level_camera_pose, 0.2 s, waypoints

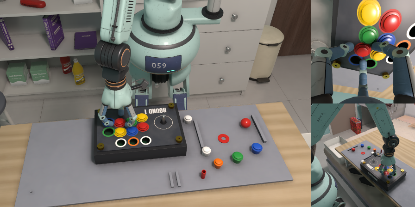R -109 725 666, 0 100 0, -6 0 -100, 43, tips 0 -30 146, 26 15 146, -25 15 146. Base. Camera 1583, 0 70 71, 100 -1 0
R473681416500600500494500400043t500500500i500500500m500500500 B500500500

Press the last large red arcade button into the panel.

R472679415500600500494500400044m500499500
